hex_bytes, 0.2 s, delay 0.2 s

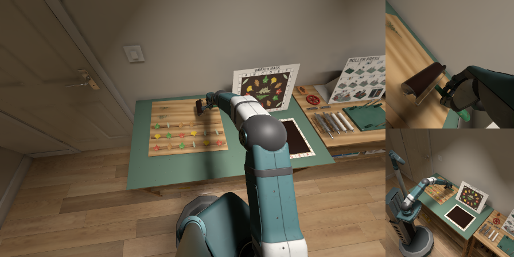R 110 689 565, 7 100 6, -20 -4 98, 10, tips 16 33 124, 24 58 125, 6 58 125. Base. Head 58 60. Camera 788, 0 87 50, 100 0 0

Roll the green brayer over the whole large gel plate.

8C88EE85482E880869FFF7ED801800800800800800800800800800800800800
